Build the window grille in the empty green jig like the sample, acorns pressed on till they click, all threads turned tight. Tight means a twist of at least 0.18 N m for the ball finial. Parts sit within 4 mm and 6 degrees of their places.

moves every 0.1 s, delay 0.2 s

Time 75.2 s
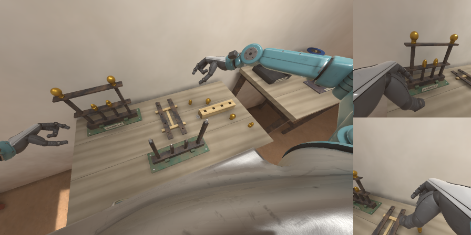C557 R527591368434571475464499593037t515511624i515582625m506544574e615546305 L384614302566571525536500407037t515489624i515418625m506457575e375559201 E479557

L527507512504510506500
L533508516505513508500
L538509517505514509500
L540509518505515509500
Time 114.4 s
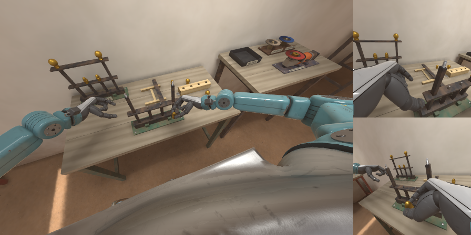C557 R499612330428558461453502588008t515530624i516561625m506545563e610569300 L429608331566571525536500407037t515489624i515417626m506456574e380568228 E479557

R489496507500518500500
R489496509501520500500t503517495
R489496509501520500500
R489496508501520500500
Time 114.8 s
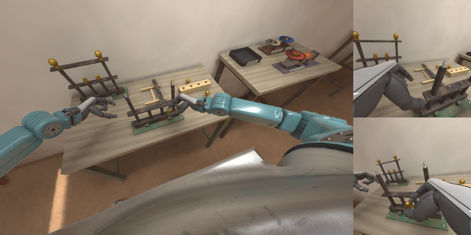C557 R494611333421558479476502597008t515530624i516561625m506545563e605584291 L429608331566571525536500407037t515489624i515417626m506456574e380568228 E479557

R489496508500520500500e469534479
R490496507500520500500e466530480
R491497507501520500500e464528479
R491497506501520500500e461525479
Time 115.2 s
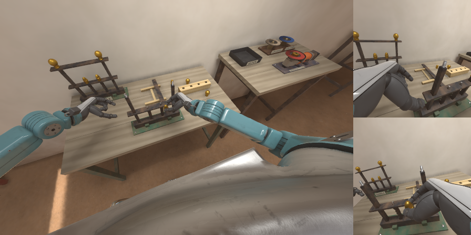C557 R489609338418557503505502600008t516530624i516561625m506545563e592598281 L429608331566571525536500407037t515489624i515417626m506456574e380568228 E479557

R491497506501520500500
R491498506501519500500
R492498506501519500500
R492498506501519500500e461509489
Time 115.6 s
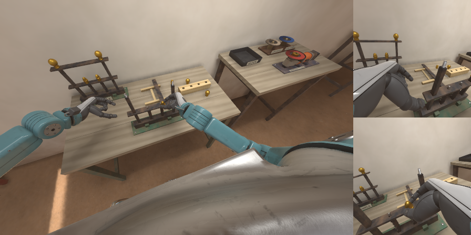C557 R486608341422557527533501594008t516530624i516561625m506545563e575607273 L429608331566571525536500407037t515489624i515417626m506456574e380568228 E479557

R493499505500520500500e468504501
R494498505500520500500e474499511
R495498505501519500500e476497516
R495498506501519500500e476495519
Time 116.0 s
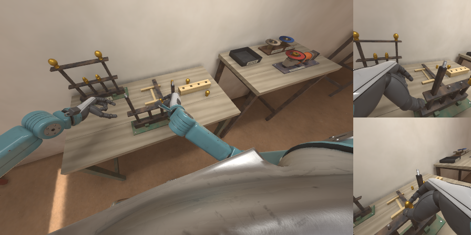C557 R483607344433557548559501581008t516530624i516561625m506545563e561609272 L429608331566571525536500407037t515489624i515417626m506456574e380568228 E479557

R495499506500519500500e474494519
R496499506500519500500e471494512
R496501505500518500500e470495504
R496504504500515500500
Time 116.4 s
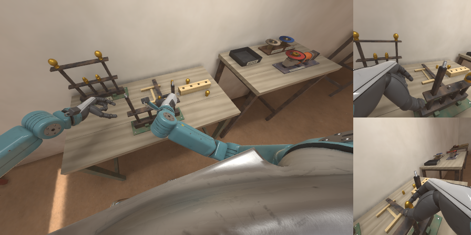C557 R482607347449556565579500562008t516530624i516561625m506545563e550607278 L429608331566571525536500407037t515489624i515417626m506456574e380568228 E479557

R497506503500510500500
R499508502500506499500
R500507501
R500505500
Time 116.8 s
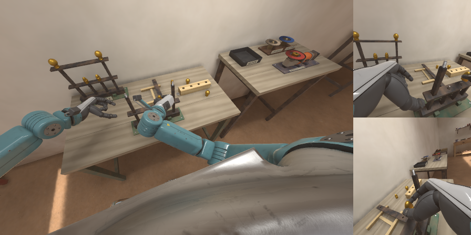C557 R481609349460556573588500548008t516530624i516561625m506545563e542606278 L429608331566571525536500407037t515489624i515417626m506456574e380568228 E479557

hold
hold
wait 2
R499501500
R498503499
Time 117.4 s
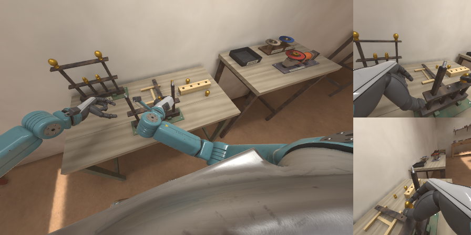C557 R481610349461556573588500548008t516530624i516561625m506545563e542606278 L429608331566571525536500407037t515489624i515417626m506456574e380568228 E479557

R498504499
R499504499
R500504500
R500505500
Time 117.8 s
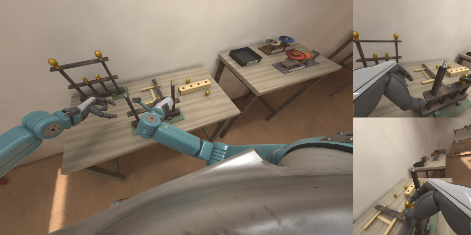C557 R481612349461556573588500548008t516530624i516561625m506545563e542606277 L429608331566571525536500407037t515489624i515417626m506456574e380568228 E479557

R500506500500500501500
R500505500
R500505500499500502500
R501504500498500503500
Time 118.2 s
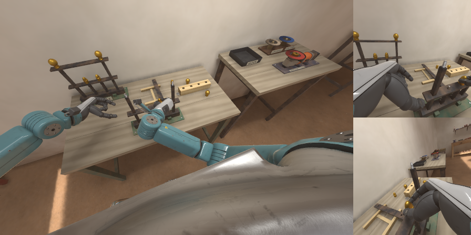C557 R481614349460556573588500548008t516530624i516561625m506545563e542606277 L429608331566571525536500407037t515489624i515417626m506456574e380568228 E479557

R501504500498500503500
hold
R500502500
hold
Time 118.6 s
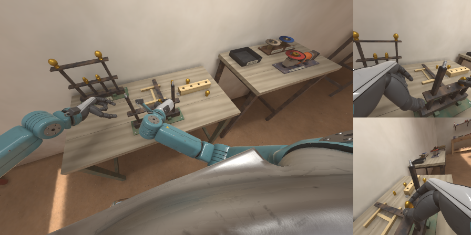C557 R481615349458556572588504548008t516530624i516561625m506545563e543607276 L429608331566571525536500407037t515489624i515417626m506456574e380568228 E479557

R500500500
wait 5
R499501500500500499500
R499502500t503526490i503478491
R500504500t504530487i505473488
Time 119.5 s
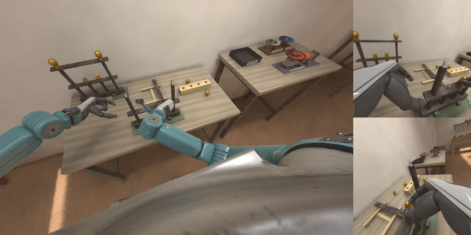C557 R481615349459556572588504547008t516530624i516561625m506545563e543607276 L429608331566571525536500407037t515489624i515417626m506456574e380568228 E479557

R500508500t504532487i506472488
R500511500500500500500t503531487
R500514499i505472487
R500516499
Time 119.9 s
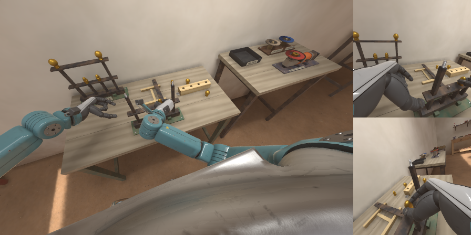C557 R481616350459555573588503547007t518531624i515561625m506545563e543607276 L429608331566571526536500407037t515489624i515417626m506456574e380568228 E479557

R500518500
Ri504471486
hold
R499511500
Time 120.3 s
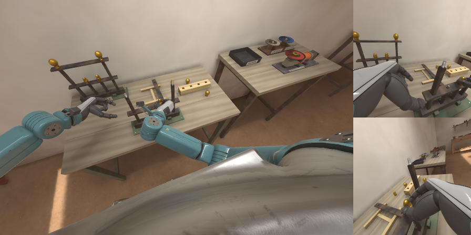C557 R481617350459553574588503547007t521531624i518561625m506545563e543607276 L429608331566571526536500407037t515489624i515417626m506456574e380568229 E479557

R499507500
R499504500
R499502500
R499502500
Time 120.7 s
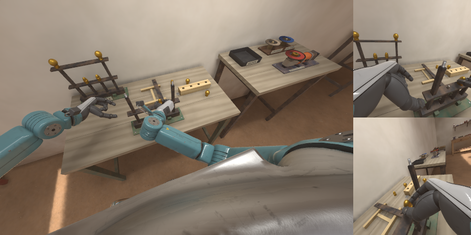C557 R481616349459555573588503548007t520531624i516561625m506545563e543607276 L429608331566571525536500407037t515489624i515417626m506456574e380568228 E479557

hold
hold
R499502499t500516495i503485495 L495500499
Rt501500500i500499500 L489500496
R500501498t500499500i500501500 L479500492
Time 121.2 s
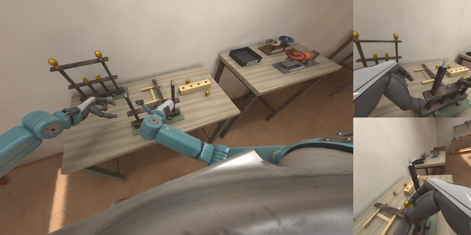C557 R481616349459555572588503547007t519531624i516561625m506545563e543607275 L429608331566571525536500407037t515489624i515417626m506456574e379568228 E479557

R501500497t500499500i499502500 L471501489
R502499496t500499500i500502500 L462501486
R503497495t500498500i500502500 L458500485
R507493492t499492500i500509500m500498503 L460499485
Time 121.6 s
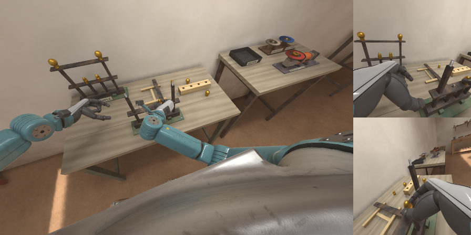C557 R481616348459556572588503548011t519528625i516564625m506545563e543607275 L420608327566571525536500407037t515489624i515417626m506456574e376563222 E479557

R512490489t497487499i499514500m500497505 L466500487
R522487488m500499509e519504496 L476500491
R531485488m500500506e527504496 L486500494
R542484490t498497500m500501506e535504495 L494500498
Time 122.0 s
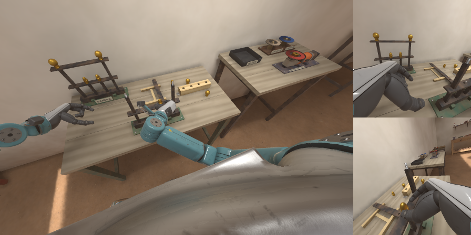C557 R485613344459556572588503548024t517520624i515574625m507542567e548609273 L404608321566571526536500407037t515489624i515417626m506456574e374559215 E479557

R548483491e539503494 L498501499
R545484492
R539487494e530500488 L500500500
R528491496e519501486
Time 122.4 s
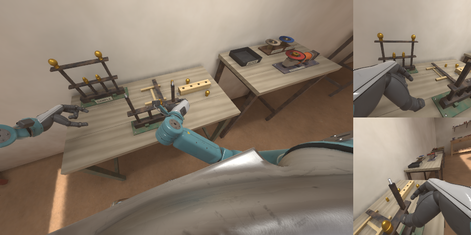C557 R503606340459556572588504548031t515515624i515578625m506543574e563610270 L401608320566571525536500407037t515489624i515417626m506456574e374559214 E479557

R517494497e510501487
R508497499e503501493
hold
hold
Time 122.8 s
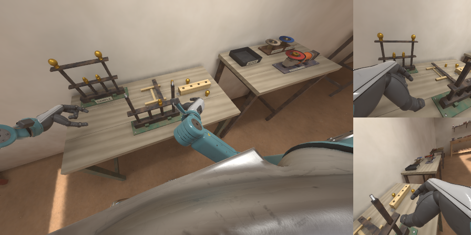C557 R514602338459556572588504548031t515515624i515578625m506543574e569610266 L401608320566571525536500407037t515489624i515417626m506456574e374559215 E479557

hold
hold
hold
hold
hold
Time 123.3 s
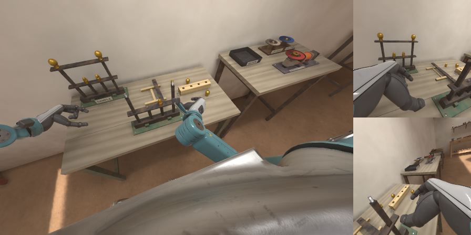C557 R514602339459556572588503547031t515515624i515578625m506543574e569610266 L401608320566571525536500407037t515489624i515417626m506456574e374559215 E479557

B502498500
B508492500
B518482500
B528472500
B536465500
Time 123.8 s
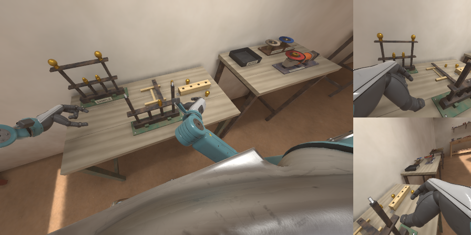C557 R514602339459556572588503547031t515515624i515578625m506543574e570610268 L402607320566571526536501407037t515489624i515417626m506456574e375559217 E479557

R501501501 B541460500
B543457500
B542458500
B539461500
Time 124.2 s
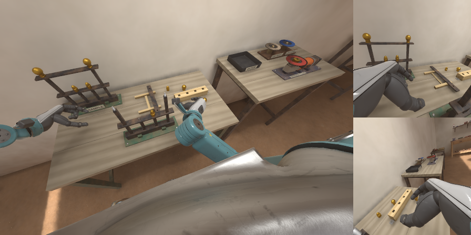C557 R514602338459556572588503547031t515515624i515578625m506543574e570610269 L402608320566571526536500407037t515489624i515417626m506456574e376559218 E479557

B534466500
B526474500
B517483500
hold
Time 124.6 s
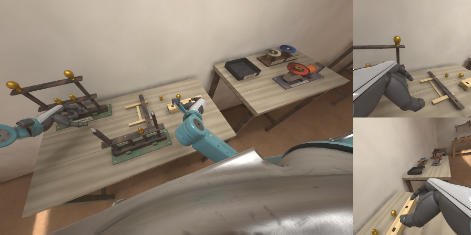C557 R514602338459556572588503547031t515515624i515578625m506543574e569610267 L401608320566571525536500407037t515489624i515417626m506456574e375559216 E479557

hold
hold
hold
hold
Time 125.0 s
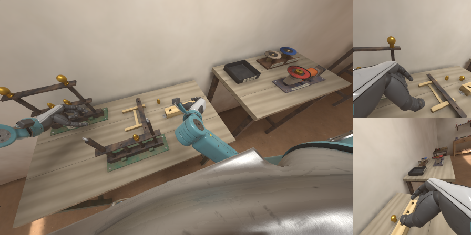C557 R514602339459556572588503548031t515515624i515578625m506543574e569610266 L402608320566571525536500407037t515489624i515417626m506456574e374559215 E479557

hold
hold
R498502503500498499500 L501500495
R495506508499496499500 L502500488499501499500
